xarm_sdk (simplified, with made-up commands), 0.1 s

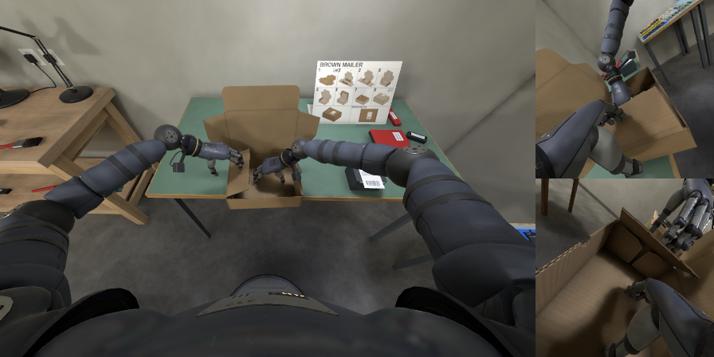R 549 -11 836, 1 3 -100, 5 100 3, 96, tips 15 -9 123, 21 102 125, 4 103 125, -12 102 122, -27 100 104. L 524 145 951, 4 -17 -98, -23 96 -18, 80, tips 15 1 124, 21 -94 126, 4 -94 125, -12 -95 122, -28 -96 107. Base. Head 0 55. Camera 116 -1 1476, 57 0 -82, 0 -100 0
right.set_servo_cartesian([548.5, -10.7, 835.5, 178.5, 0.6, 177.3])
right.set_gripper_position(850)
right.move_thumb(15.1, -8.9, 122.7)
right.move_index(21.2, 102.2, 125.1)
right.move_middle(4.0, 102.7, 125.2)
right.move_ring(-12.5, 102.5, 121.5)
right.move_little(-27.5, 100.3, 104.5)
left.set_servo_cartesian([524.0, 144.8, 950.7, -169.9, 0.0, -166.7])
left.set_gripper_position(706)
left.move_thumb(15.0, 0.6, 124.5)
left.move_index(21.3, -94.0, 125.6)
left.move_middle(3.9, -94.4, 125.3)
left.move_ring(-12.4, -95.0, 121.7)
left.move_little(-27.6, -96.0, 106.6)
base.move(0.0, 0.0, 0.0)
head.move(-0.3, 55.2)

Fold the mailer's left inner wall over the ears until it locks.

right.set_servo_cartesian([547.6, -13.0, 818.4, 180.2, -0.3, 177.1])
right.set_gripper_position(714)
right.move_thumb(15.1, -3.9, 124.7)
right.move_index(21.2, 96.2, 127.1)
right.move_middle(3.9, 99.7, 126.2)
right.move_ring(-12.5, 102.7, 121.5)
right.move_little(-27.8, 101.9, 104.2)
left.set_servo_cartesian([535.9, 137.5, 918.4, -172.7, 1.0, -173.2])
left.set_gripper_position(715)
left.move_thumb(15.1, 0.7, 124.4)
left.move_index(21.1, -96.7, 125.1)
left.move_middle(3.9, -94.7, 125.1)
left.move_ring(-12.5, -94.8, 121.7)
left.move_little(-27.6, -96.0, 106.7)
